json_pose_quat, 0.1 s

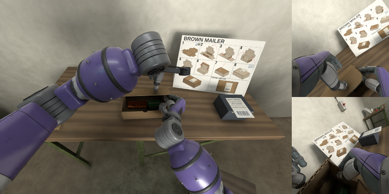R 527 -104 906, 87 33 -38, 35 -94 0, 0, tips 12 38 124, 19 52 125, 4 52 124, -13 58 120. L 512 -43 1002, 9 -1 -100, -98 15 -9, 47, tips 16 -18 124, 21 -80 125, 4 -80 125, -13 -81 122. Base. Head 0 48. Camera 166 0 1307, 67 0 -74, 0 -100 0
{"right": {"position": [0.527, -0.104, 0.906], "rotation": [0.101, -0.818, -0.147, -0.547], "gripper": 0.000, "thumb": [0.012, 0.038, 0.124], "index": [0.019, 0.052, 0.125], "middle": [0.004, 0.052, 0.124], "ring": [-0.013, 0.058, 0.120]}, "left": {"position": [0.512, -0.043, 1.002], "rotation": [0.031, -0.650, 0.758, -0.035], "gripper": 0.047, "thumb": [0.016, -0.018, 0.124], "index": [0.021, -0.080, 0.125], "middle": [0.004, -0.080, 0.125], "ring": [-0.013, -0.081, 0.122]}, "base": [0.000, 0.000, 0.000], "head": [0.000, 0.839]}

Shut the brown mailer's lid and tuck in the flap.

{"right": {"position": [0.528, -0.105, 0.909], "rotation": [0.100, -0.816, -0.147, -0.550], "thumb": [0.013, 0.059, 0.116], "index": [0.019, 0.040, 0.120], "middle": [0.004, 0.050, 0.122], "ring": [-0.012, 0.058, 0.121]}, "left": {"position": [0.509, -0.043, 0.965], "rotation": [0.030, -0.650, 0.759, -0.032], "gripper": 0.053, "thumb": [0.015, -0.011, 0.125], "middle": [0.004, -0.081, 0.125]}, "head": [0.000, 0.837]}
